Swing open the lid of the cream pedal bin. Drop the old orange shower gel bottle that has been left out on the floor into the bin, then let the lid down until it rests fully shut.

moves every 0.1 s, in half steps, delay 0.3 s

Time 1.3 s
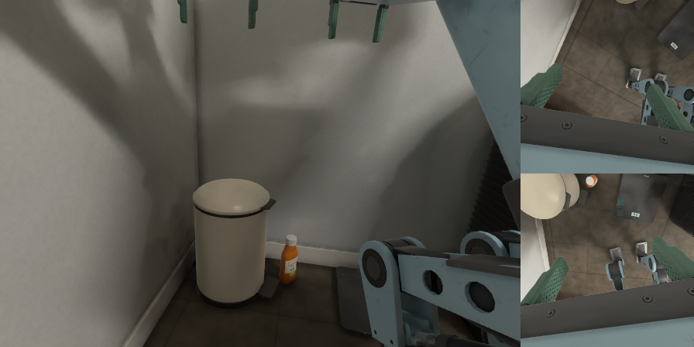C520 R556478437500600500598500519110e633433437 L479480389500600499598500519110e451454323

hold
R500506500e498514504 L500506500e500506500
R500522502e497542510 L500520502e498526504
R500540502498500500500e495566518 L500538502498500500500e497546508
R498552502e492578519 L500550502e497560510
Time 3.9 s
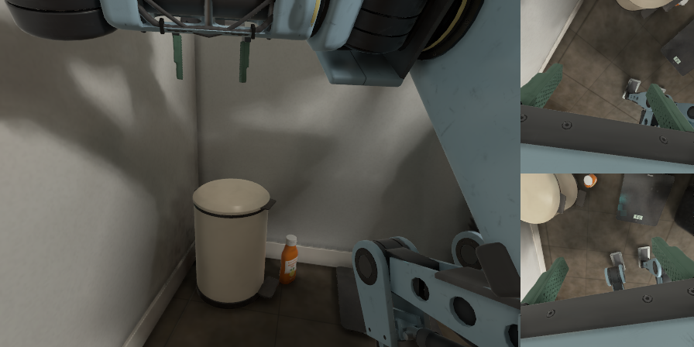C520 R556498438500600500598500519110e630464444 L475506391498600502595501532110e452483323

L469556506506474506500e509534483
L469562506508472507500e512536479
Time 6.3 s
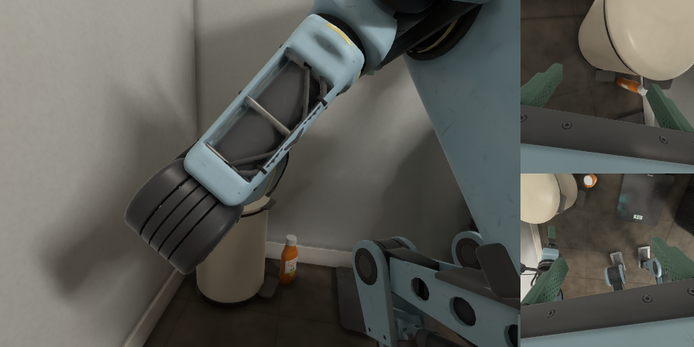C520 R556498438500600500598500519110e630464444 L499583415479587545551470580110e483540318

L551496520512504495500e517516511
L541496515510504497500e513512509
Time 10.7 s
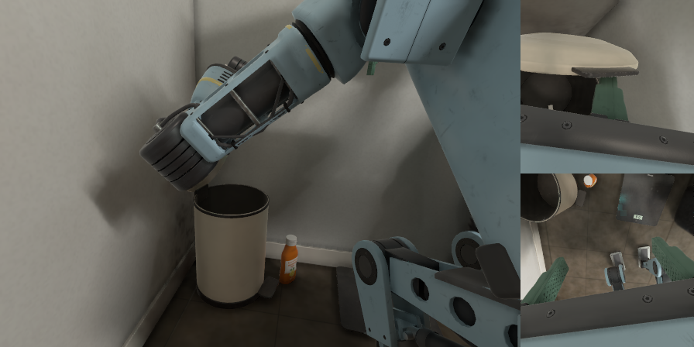C520 R556498437500600500598500519110e630464444 L472539462475571566561459568000e469530356

L469498514
L485500507
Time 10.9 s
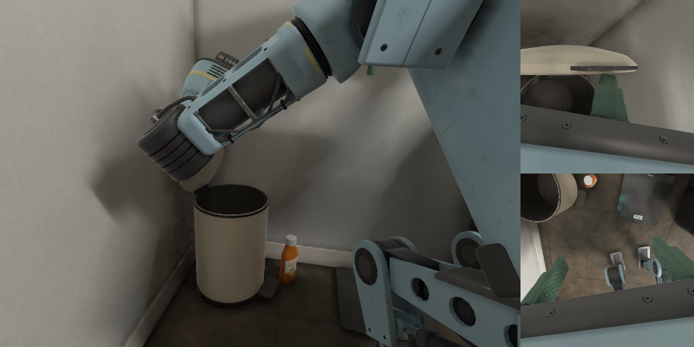C520 R556498438500600500598500519110e630464444 L462537466473570566562460568000e467527359

L496500502
hold
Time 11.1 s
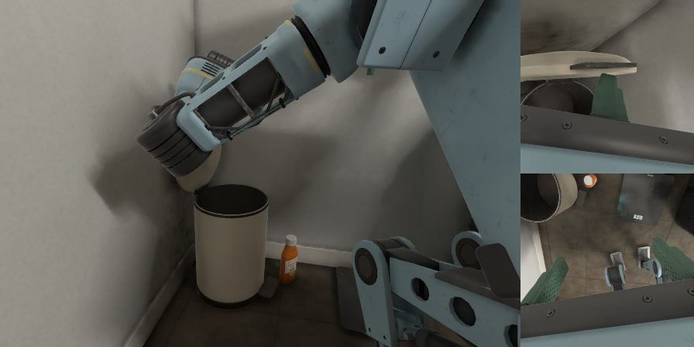C520 R556498438500600500598500519110e630464444 L458536468473570566562460567000e467526359

hold
L523504492
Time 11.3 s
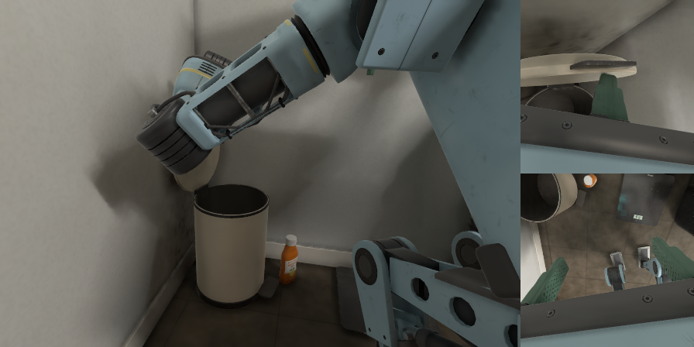C520 R556498438500600500598500519110e630464444 L456536469472569566562460567000e466526360

L548508482498502502540
L570520477494506504540e505510490
L586534479490510503540
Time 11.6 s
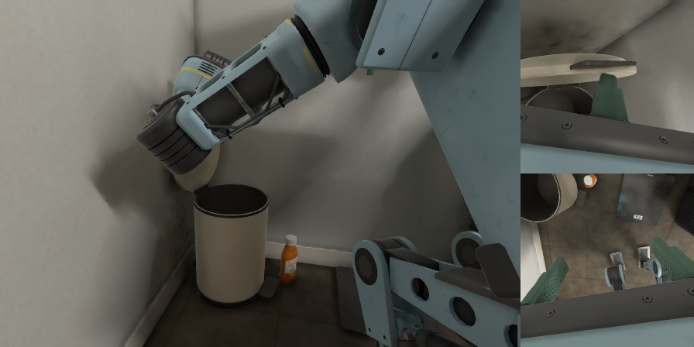C520 R556498438500600500598500519110e630464444 L456536469472569566562460567000e466526360

L592546479488512503540
L594552481488512503538
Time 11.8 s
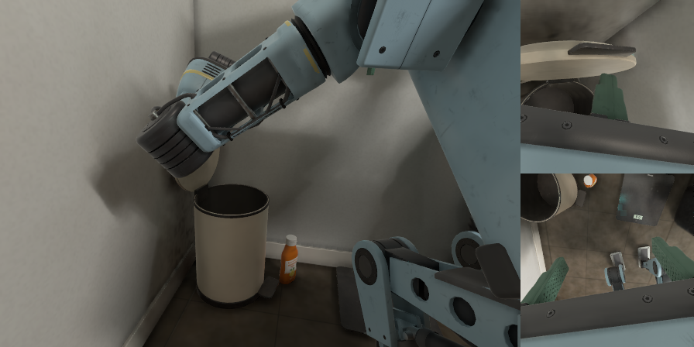C520 R556498438500600500598500519110e630464444 L461537467472570566563461567002e467527359

L592556483490512503500
L590560483488512503500
